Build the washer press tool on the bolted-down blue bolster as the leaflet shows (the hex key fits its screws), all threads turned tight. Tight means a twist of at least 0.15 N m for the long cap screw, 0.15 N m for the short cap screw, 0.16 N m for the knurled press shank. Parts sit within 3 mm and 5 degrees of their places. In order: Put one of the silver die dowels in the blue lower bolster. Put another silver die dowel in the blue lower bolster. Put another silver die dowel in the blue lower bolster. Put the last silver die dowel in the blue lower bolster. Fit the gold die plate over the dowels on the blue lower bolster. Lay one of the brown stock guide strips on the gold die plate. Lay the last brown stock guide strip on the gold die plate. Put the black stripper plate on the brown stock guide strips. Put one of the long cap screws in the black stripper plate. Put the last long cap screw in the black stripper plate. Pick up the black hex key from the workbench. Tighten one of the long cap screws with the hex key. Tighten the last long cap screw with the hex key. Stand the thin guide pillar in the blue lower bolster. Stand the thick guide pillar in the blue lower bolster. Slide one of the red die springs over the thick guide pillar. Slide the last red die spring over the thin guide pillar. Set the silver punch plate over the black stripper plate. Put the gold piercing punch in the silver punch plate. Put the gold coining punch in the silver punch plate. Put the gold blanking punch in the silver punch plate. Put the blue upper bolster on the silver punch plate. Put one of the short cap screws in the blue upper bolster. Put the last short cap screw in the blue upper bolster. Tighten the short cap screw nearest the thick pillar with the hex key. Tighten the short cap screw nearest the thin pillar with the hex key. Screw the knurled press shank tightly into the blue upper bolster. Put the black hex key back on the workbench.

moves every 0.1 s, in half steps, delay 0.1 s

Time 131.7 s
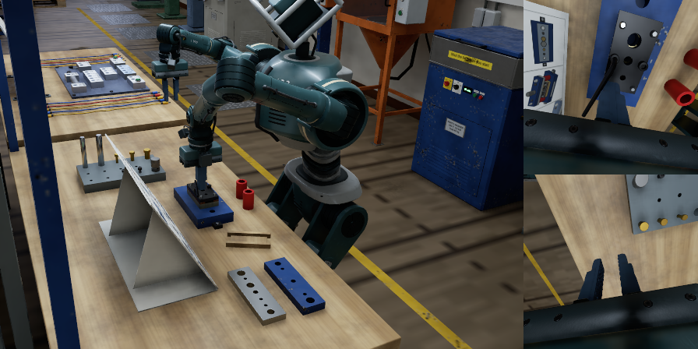C526 R430648685500600500410500456022e470619744 L460683594500600500589500546000e489588538

L443500571
L489500587
L537498582
L572500551
L590500509e514464500
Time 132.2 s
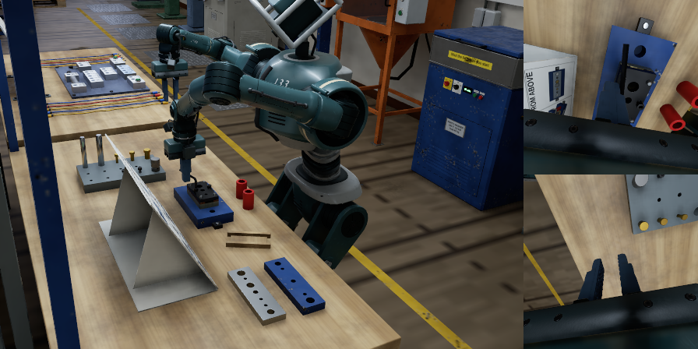C526 R430648685500600500410500456022e470619744 L456683611500600500589500546000e483590552

L578500463e527462467
L547500426
L505500412
L459502421
L426502455
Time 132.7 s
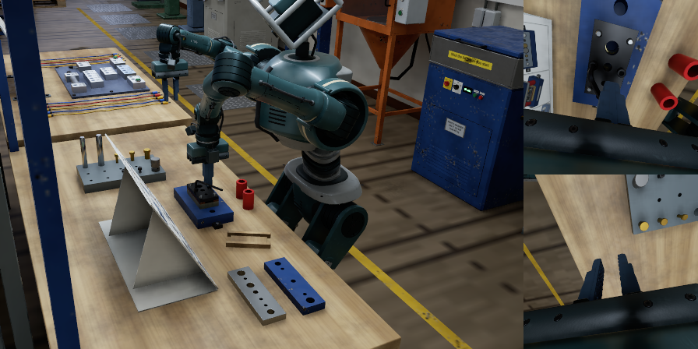C526 R430648685500600500410500456022e470619744 L467683597500600500589500546000e490585538

L411502501
L425500546
L458500581
L504500587e474500571
L550500574
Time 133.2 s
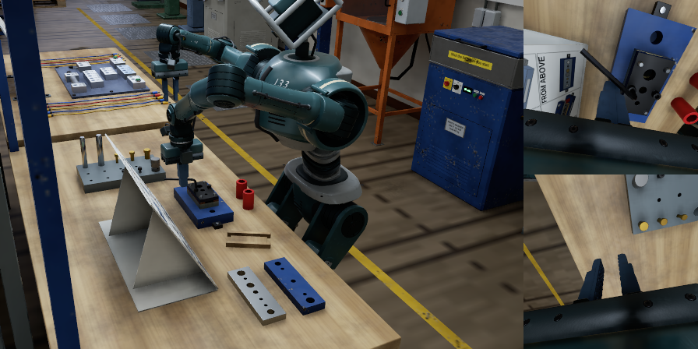C526 R430648685500600500410500456022e470619744 L451683605501600500589499546000e483591549

L580500536
L590500491
L568500447
L532500418
L488500413
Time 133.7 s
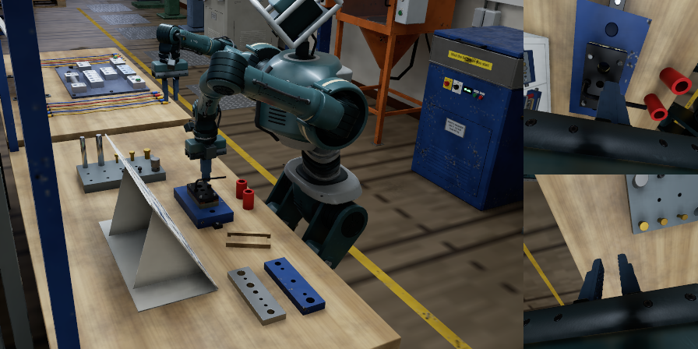C526 R430648685500600500410500456022e470619744 L469683605500600500589500546000e488584544

L443500431
L419502472
L413502518e473528533
L435502559e465522562
L473500587e467512574
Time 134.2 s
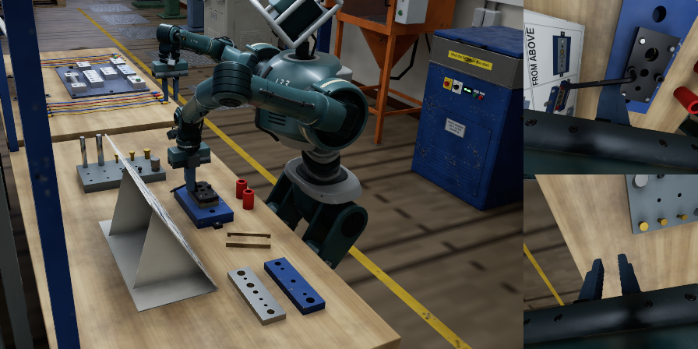C526 R430648685500600500410500456022e470619744 L453684597500600500589500546000e486590544

L522500584
L564498564
L584500520
L587500474
L558500436
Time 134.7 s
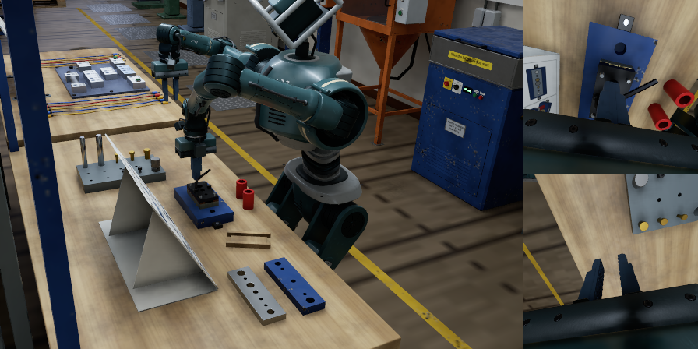C526 R430648686500600500410500456022e470619744 L464684611500600500589500546000e485585551

L517500411
L481502419
L464502442
L468500471
L483500490
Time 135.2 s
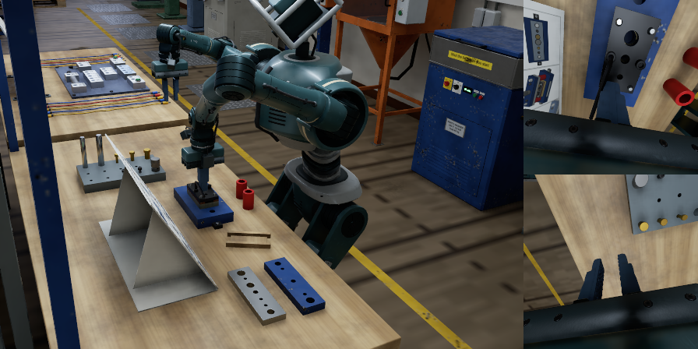C526 R430648685500600500410500456022e470619744 L464684593500600500589500546000e491586537

hold
hold
L490500499
L480500499
L476500499e495502507
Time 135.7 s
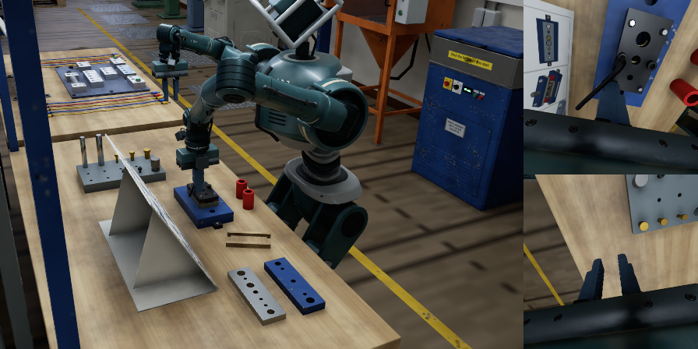C526 R430648685500600500410500456022e470619744 L462684593500600500589500546000e490587537

L476500497
L480500497
L484500496
hold
hold
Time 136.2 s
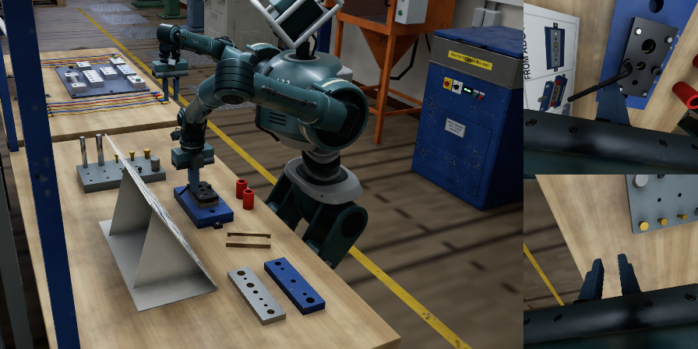C526 R430648685500600500410500456022e470619744 L460684593501600500589499545000e490587538

L503494496
L514486498
L516472502500504502500
L509464505502512500526
L500476512504534501500
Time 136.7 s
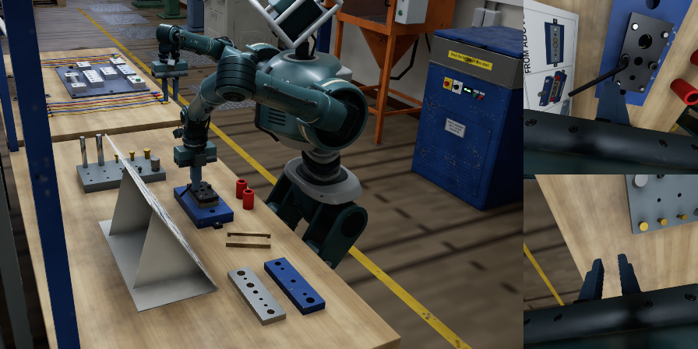C526 R430648685500600500410500456022e470619744 L462680593500600500590500544000e492584536

L495494521504558499500
L490502531506578499500
L489502533506584501500e483528506
L490504527506574503500e487522506
L493502521506556501500e491516505
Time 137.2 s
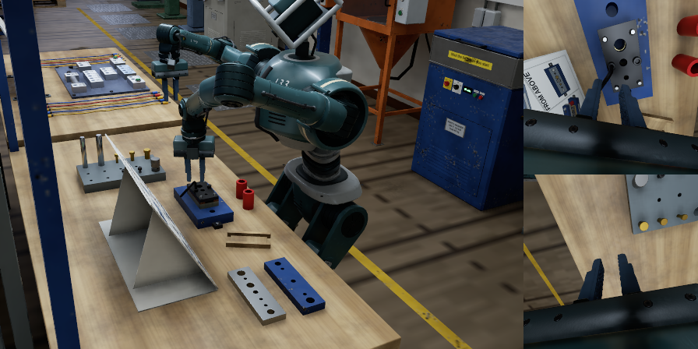C526 R430648685500600500410500456022e470619744 L460678599501600504599499486026e489590537

L496502512504532501500e496510501
Le498506500
R500500500
hold
hold
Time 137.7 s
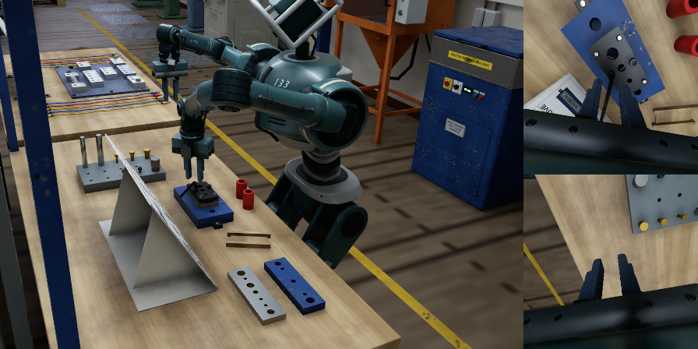C526 R430648685500600500410500456022e470619744 L459678601502600506594500466026e488591537

hold
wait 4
L500510500
L500522500
L500528500
L500524500
